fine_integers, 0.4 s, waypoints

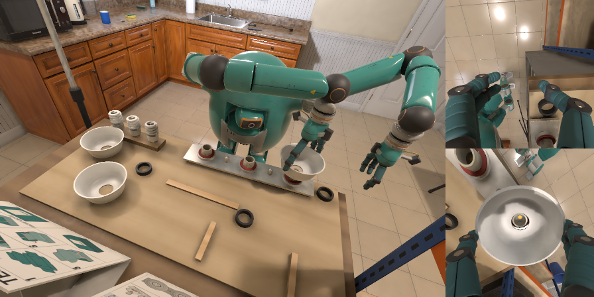R 326 218 1020, 0 0 -100, -79 61 0, 126, tips 0 -76 144, 12 76 145, -12 77 145. L 274 454 964, -1 -1 -100, 98 -18 -1, 63, tips 0 41 145, 12 -40 147, -12 -40 146. Base. Camera 878 64 1462, -74 -14 -65, -26 96 9
32605,21805,102012,-13893,28129,-25,12610,0,-7650,14443,1151,7603,14547,-1151,7659,14525,27419,45435,96376,-24167,-20048,282,6321,0,4057,14520,1152,-3968,14666,-1151,-3980,14637,0,0,0

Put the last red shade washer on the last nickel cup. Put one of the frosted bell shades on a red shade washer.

32748,21752,100098,-13897,28130,-19,12073,0,-5146,15102,1152,5709,15095,-1151,6107,15044,27424,45426,96380,-24166,-20047,282,6383,0,4088,14522,1152,-4012,14716,-1152,-4067,14635,-7,0,1
